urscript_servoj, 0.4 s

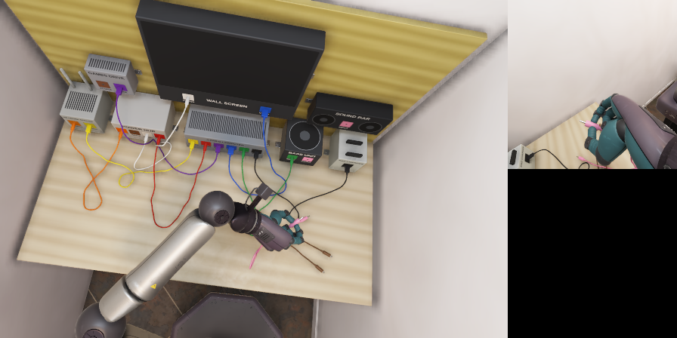R joints -67 77 -111 101 25 74 119, 471 -92 327, 47 -58 -67, -78 -63 0, 0, tips 17 37 105, 19 56 107, 7 45 63, -10 43 56, -22 42 51. Torso joints 616. Base. Camera 313 88 1158, 33 -7 -94, 11 -99 11
servoj([-1.1681, 1.3450, -1.9370, 1.7549, 0.4346, 1.2953, 2.0701])
rq_move(255)
set_thumb([0.017, 0.037, 0.105])
set_index([0.019, 0.056, 0.107])
set_middle([0.007, 0.045, 0.063])
set_ring([-0.010, 0.043, 0.056])
set_little([-0.022, 0.042, 0.051])
set_torso([0.616])
set_base([0.000, 0.000, 0.0000])

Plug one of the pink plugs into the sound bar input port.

servoj([-1.3112, 1.2632, -2.1299, 1.6653, 0.3388, 1.3238, 1.9883])
set_thumb([0.020, 0.054, 0.095])
set_index([0.022, 0.040, 0.097])
set_middle([0.007, 0.044, 0.064])
set_base([0.000, 0.000, -0.0003])
